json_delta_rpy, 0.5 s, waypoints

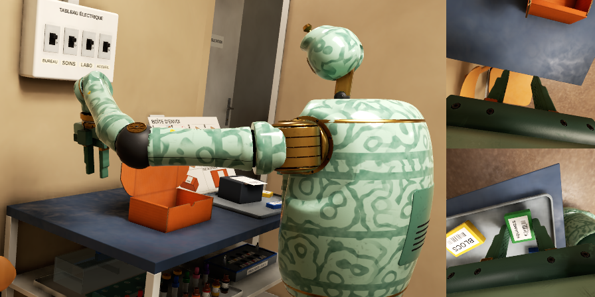R 414 -527 910, -1 -1 -100, -100 6 1, 41. L 588 272 1041, 0 -16 -99, -100 1 0, 40. Base. Camera -373 1201 1317, 53 -84 -14, -83 -55 12

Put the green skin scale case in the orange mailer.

{"right": {"position": {"x": 4.3, "y": 15.3, "z": 94.0}, "rotation": {"roll": 0.0, "pitch": 0.1, "yaw": 2.5}, "grip": 0.30}, "left": {"position": {"x": -0.3, "y": 0.3, "z": 0.3}}, "base": {"forward": -0.1, "left": 0.0, "turn_left": 0.0}}
